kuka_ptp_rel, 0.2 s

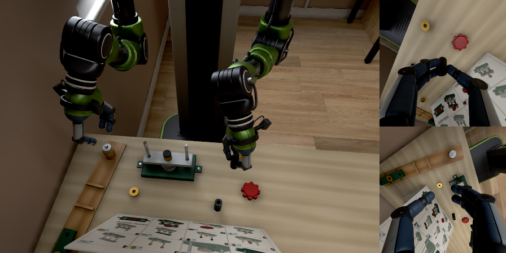R joints -5 2 135 -17 -99 -162, 458 -223 1000, 0 0 -100, -93 37 0, 32, tips 0 -24 145, 12 24 146, -12 24 146. L joints -23 -6 122 -31 -90 -134, 438 127 889, -1 0 -100, 87 50 -1, 11, tips 0 14 145, 12 -13 146, -12 -14 147. Torso joints 634. Base. Camera 817 53 1542, -59 -8 -80, -10 99 -2

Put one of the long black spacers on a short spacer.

R: GRIP(31.8)
L: PTP_REL {A1 -6.28, A2 2.92, A3 0.95, A4 -1.63, A5 -5.46, A6 1.26}
L: GRIP(0.0)
